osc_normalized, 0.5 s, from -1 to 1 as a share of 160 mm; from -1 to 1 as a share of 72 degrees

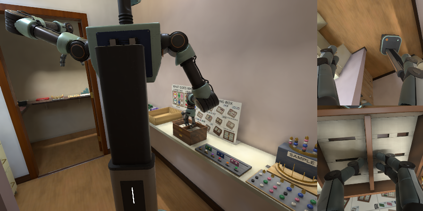R 367 -356 101, 8 5 -100, 86 50 9, 22, tips 0 -20 145, 12 19 147, -12 19 147. L 385 488 612, 0 0 -100, 0 -100 0, 126, tips 0 75 145, 12 -74 147, -12 -74 147. Base. Camera -713 -155 569, 96 3 -26, 2 -100 -5

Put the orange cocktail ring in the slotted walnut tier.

[0.002, 0.001, 0.217, 0.000, 0.000, 0.000, 0.65, 0.000, 0.000, 0.000, 0.000, 0.000, 0.000, 0.000, 0.000, 0.000, 0.000, 0.000, 0.000, 0.000, 0.000, 0.000, -1.00, 0.000, 0.000, 0.000, 0.000, 0.000, 0.000, 0.000, 0.000, 0.000, 0.000, 0.000, 0.000]
